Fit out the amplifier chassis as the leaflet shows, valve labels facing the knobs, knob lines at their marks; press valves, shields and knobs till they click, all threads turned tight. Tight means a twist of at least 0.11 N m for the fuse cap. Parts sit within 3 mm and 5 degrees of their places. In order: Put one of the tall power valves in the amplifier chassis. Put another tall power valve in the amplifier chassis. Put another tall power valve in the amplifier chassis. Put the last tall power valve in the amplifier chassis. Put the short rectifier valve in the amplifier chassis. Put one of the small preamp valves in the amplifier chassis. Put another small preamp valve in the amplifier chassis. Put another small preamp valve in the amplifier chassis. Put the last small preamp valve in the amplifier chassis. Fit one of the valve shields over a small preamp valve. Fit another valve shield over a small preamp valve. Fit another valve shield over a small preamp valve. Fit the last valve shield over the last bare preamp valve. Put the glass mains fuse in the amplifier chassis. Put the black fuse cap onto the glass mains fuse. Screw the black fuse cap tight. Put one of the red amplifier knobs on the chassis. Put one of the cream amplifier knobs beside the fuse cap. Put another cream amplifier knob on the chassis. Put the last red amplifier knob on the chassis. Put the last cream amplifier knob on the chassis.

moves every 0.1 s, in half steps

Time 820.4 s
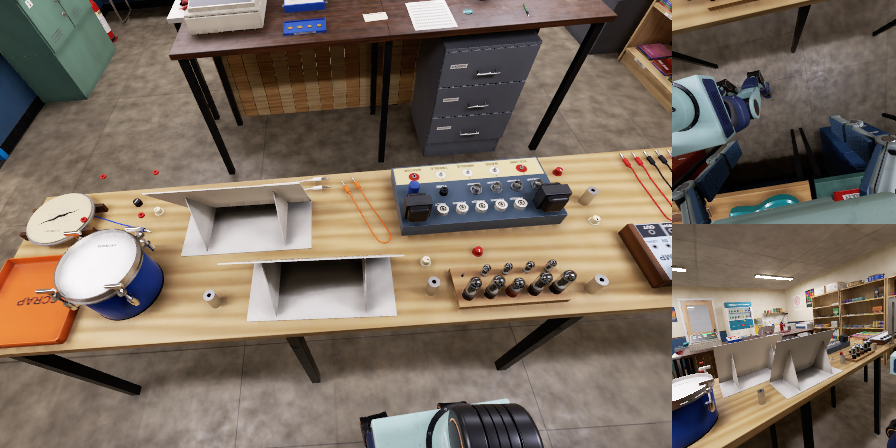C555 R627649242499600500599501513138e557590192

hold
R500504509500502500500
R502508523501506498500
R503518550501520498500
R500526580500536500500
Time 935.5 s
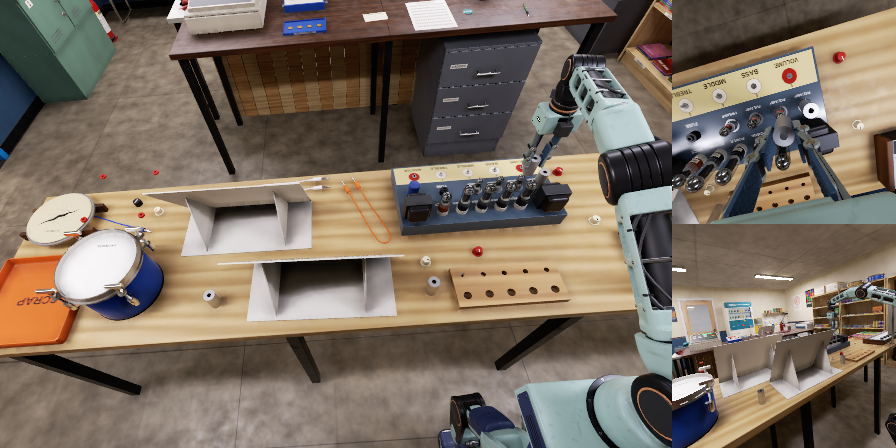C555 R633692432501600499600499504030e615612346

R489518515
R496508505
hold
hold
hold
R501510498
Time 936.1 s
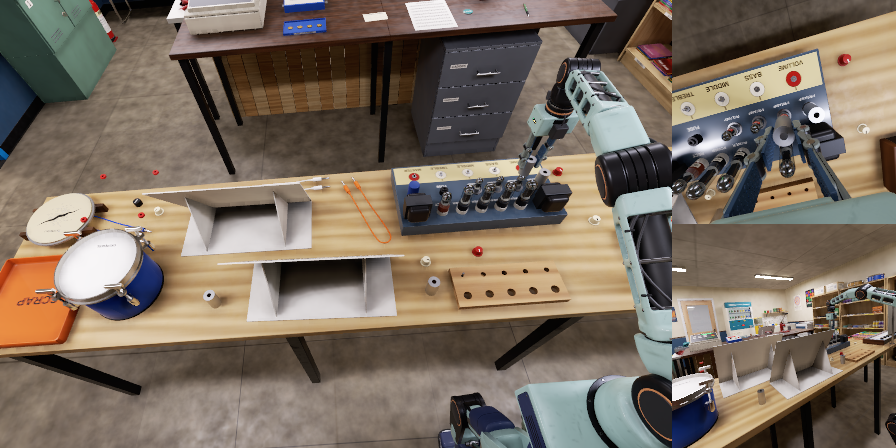C555 R632694433500600500600500504030e615614347

R500524496e488504501
R499536497
R498540499
R500538500
R500528500
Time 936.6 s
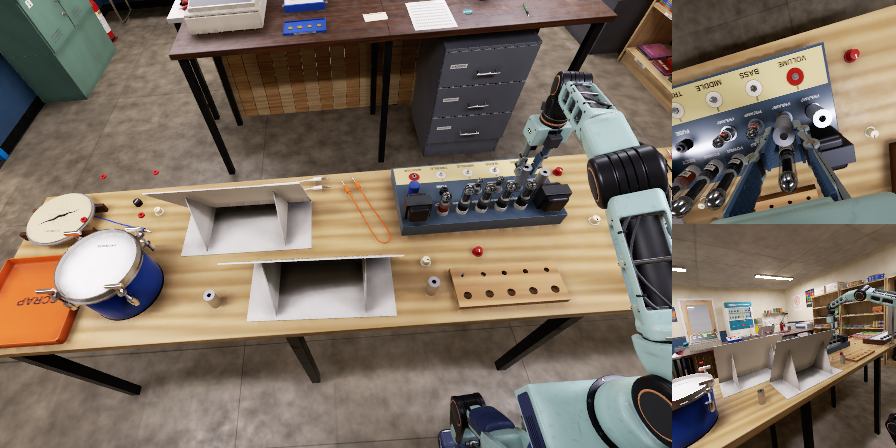C555 R632702432500600500600500504030e613616348

R500514500
hold
hold
R500500500
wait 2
R500502500
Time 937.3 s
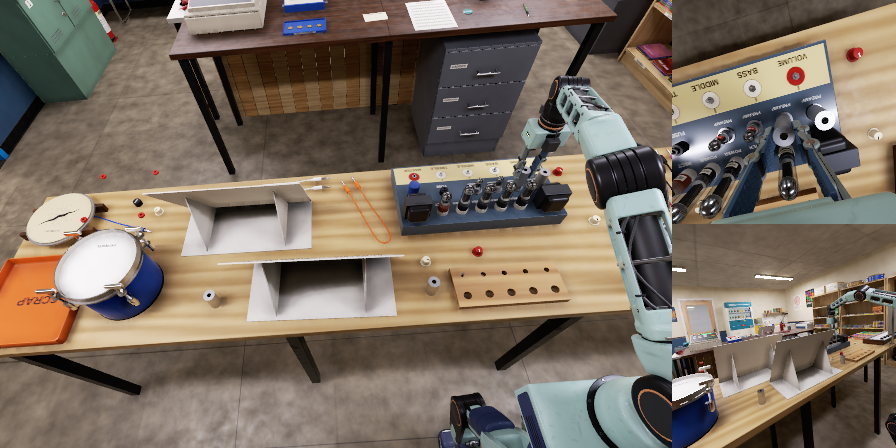C555 R632704432500600500600500504030e613617348

R500506500
R500510500
R500512500
R500512500
R498512499
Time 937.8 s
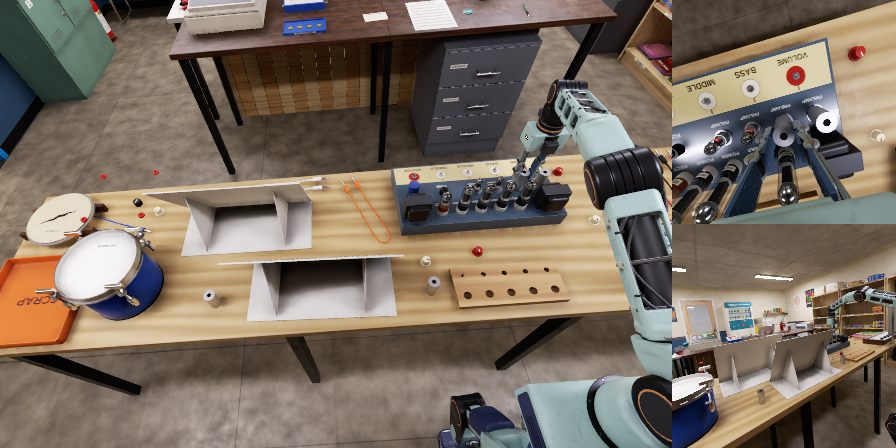C555 R632707432500600500600500503030e613617348

R498512499
R498512499
R498512499
R498512499
R498518499
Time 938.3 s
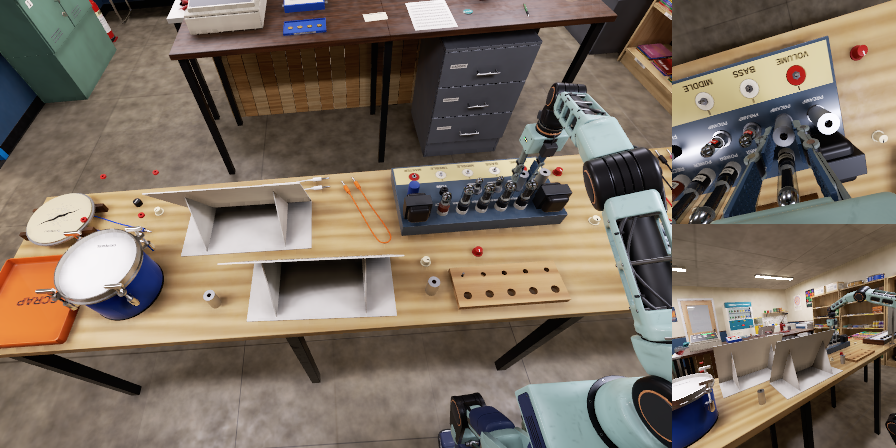C555 R632709432501600501600499503030e613618348

R498522499
R498526499
R499502502500500500500
hold
hold
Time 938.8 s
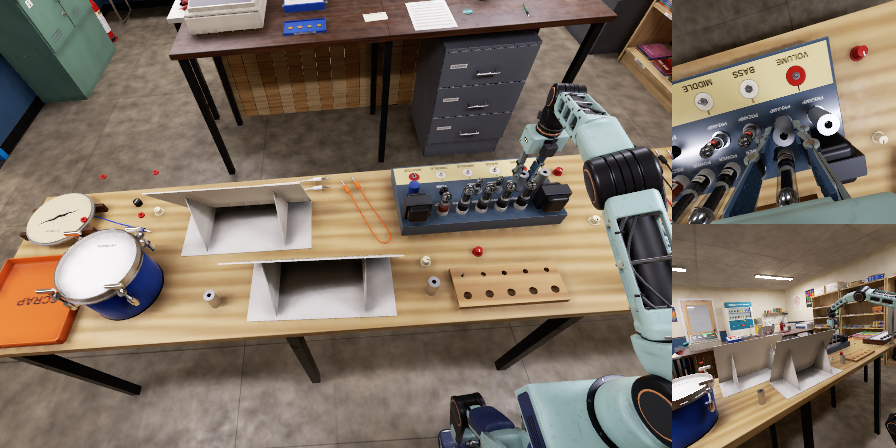C555 R632709432500600501600500504030e613617348

hold
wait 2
R498502499500500500515
R496502498497502501500
hold
R502498501500500500500
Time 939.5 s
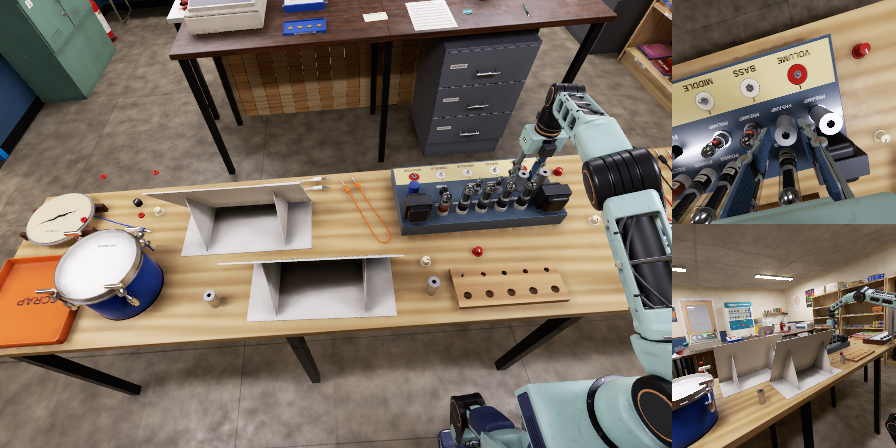C555 R631709432500600500600500503045e613618349

hold
hold
hold
R500484500
R498464499
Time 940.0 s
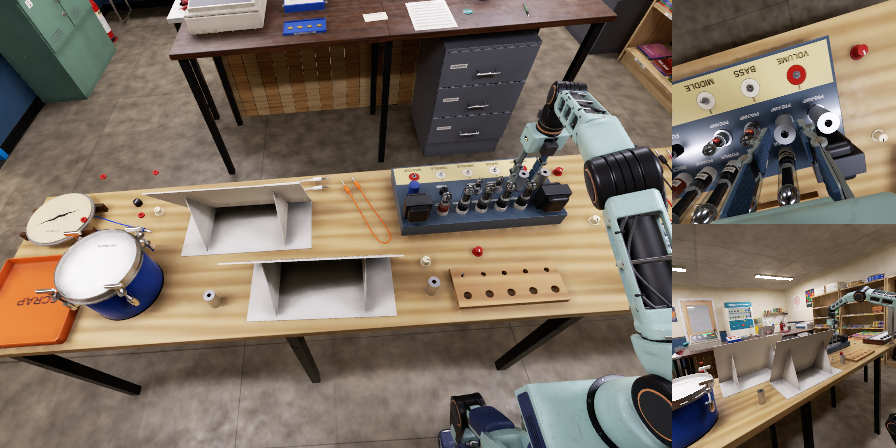C555 R632707432500600500600500503045e613618348

R489434495
R474414485
R444412464
R418428445
R403450429
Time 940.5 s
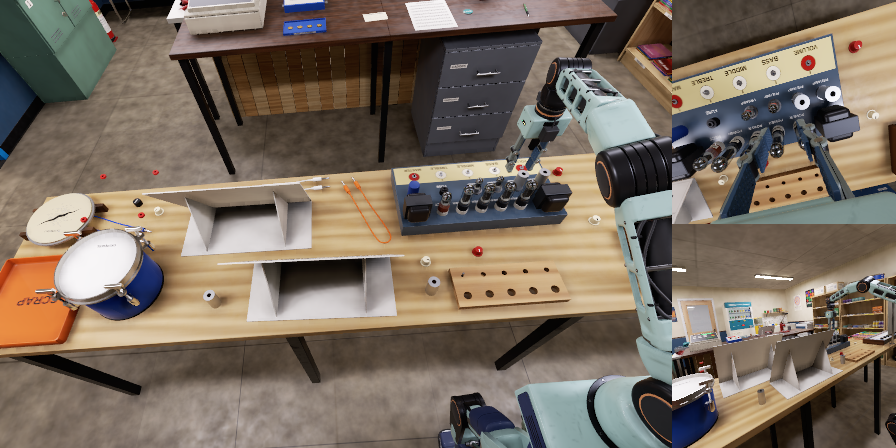C555 R618687423500600501600500504045e607603339

R400472421500500500503
R402496413e443440424
R409512408e450452428
R411528404e460458430
R417534405e468464436
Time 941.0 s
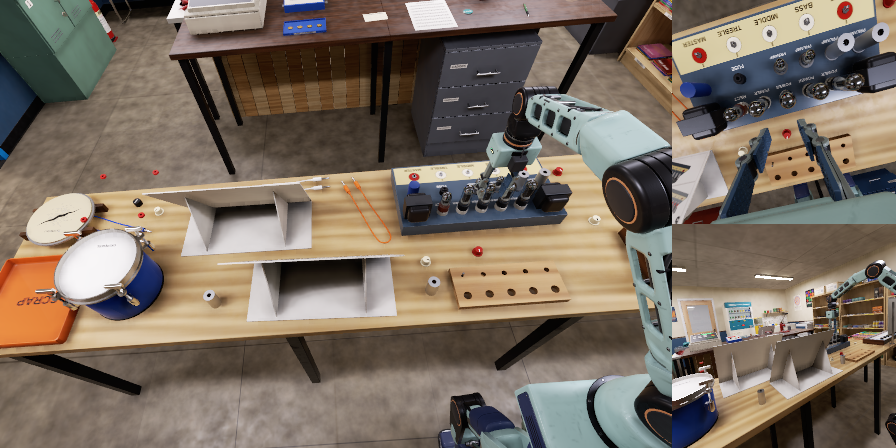C555 R593689399500600501600500503048e593587318

R420542404497500501500e473472441
R420546404e474478443
R421546405e476482449
R421544407e476486453
R418544408499500502500e475492455
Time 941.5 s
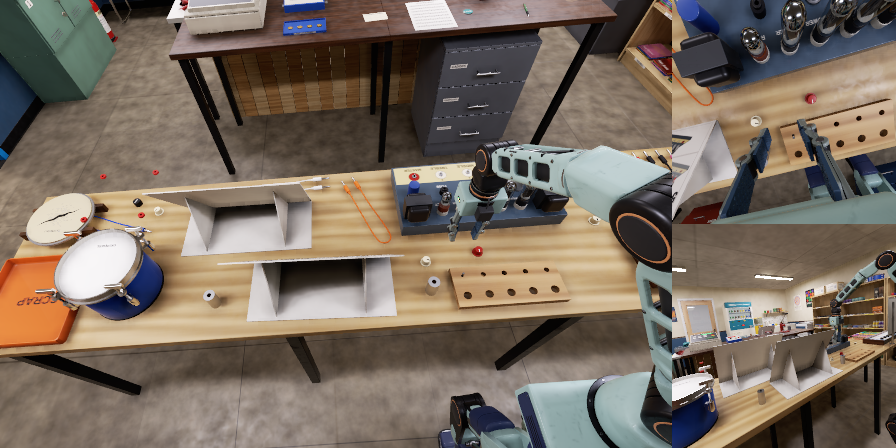C555 R571701373500600501600500503048e586581303

R417544409
R420542413
R428538423
R445532443
R465520466
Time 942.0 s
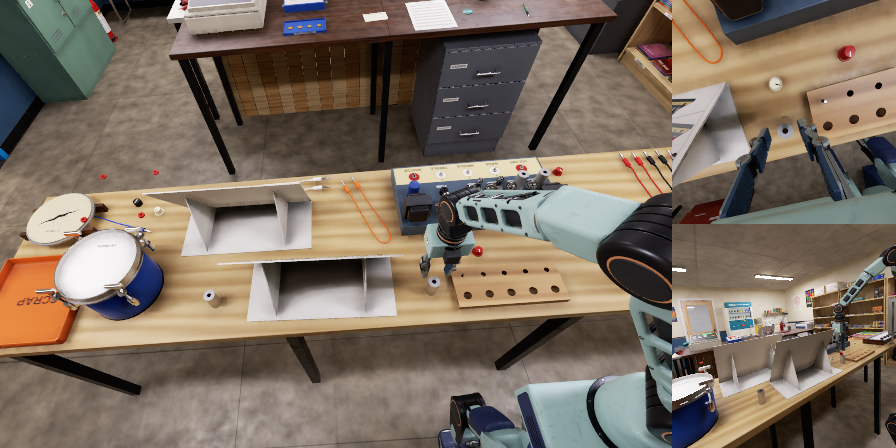C555 R553711353501600501600499503048e579581293

R485510484
hold
hold
hold
hold
R505508498
